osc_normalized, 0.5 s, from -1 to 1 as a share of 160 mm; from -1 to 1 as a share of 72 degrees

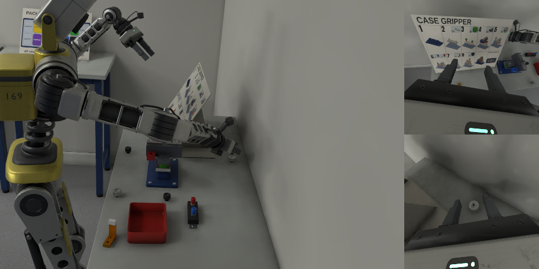R 668 19 61, 67 50 -54, 59 -80 0, 50. L 393 354 329, 66 -34 -67, -46 -89 0, 62. Base. Camera 99 -1420 821, 27 87 -42, 96 -26 8

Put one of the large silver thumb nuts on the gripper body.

[0.042, 0.037, -0.196, 0.000, 0.000, 0.000, 0.09, 0.000, 0.000, 0.000, 0.000, 0.000, 0.000, -0.13, 0.000, 0.000, 0.000]
